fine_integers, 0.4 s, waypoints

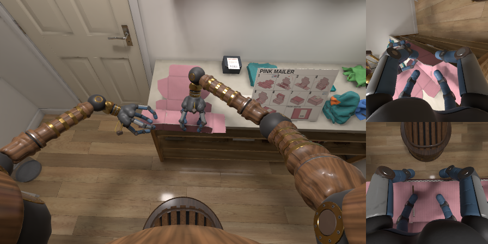R 593 -50 858, -46 5 -89, 68 66 -31, 89, tips 0 -55 179, 55 0 179, -1 54 179, -53 -1 178. L 582 177 890, -6 -82 -57, -65 47 -60, 66, tips 0 43 179, 43 0 179, 0 -43 179, -43 0 179. Base. Head 0 58. Camera 104 3 1678, 53 0 -85, 0 -100 0
59304,-4996,85771,-11182,-24296,2030,8925,0,-5485,17895,5484,10,17877,-50,5400,17859,-5324,-71,17814,58151,17707,89007,8286,-23566,11890,6604,0,4278,17865,4291,0,17905,20,-4286,17902,-4268,-8,17908,0,0,0,-9,10115

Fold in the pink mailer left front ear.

58984,-4987,84937,-11094,-24020,2003,9470,0,-5511,17838,5523,-14,17818,-501,5985,17964,-7116,535,18219,60529,15177,88748,8397,-23530,11979,6495,0,4274,17869,4307,0,17827,20,-4264,17843,-4324,-8,17846,3,1,4,62,10130
